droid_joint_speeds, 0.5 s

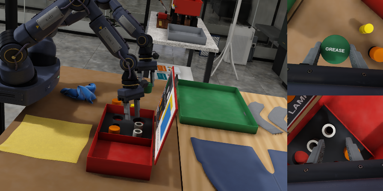R joints -25 55 -39 86 -1 34 41, 584 -243 932, 20 -19 -96, -63 -77 2, 45. L joints 5 55 16 75 -25 42 -38, 621 107 941, 19 -28 -94, -83 -56 0, 57. Torso joints 587. Base. Camera 629 -1510 1573, -1 92 -39, 99 7 13

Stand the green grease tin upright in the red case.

[0.13, -0.35, 0.25, 0.30, -0.16, 0.11, -0.63, 0.59, -0.37, 0.27, 0.05, -0.25, -0.05, 0.12, 0.00, 0.57, 0.000, 0.000, 0.000, 0.000]
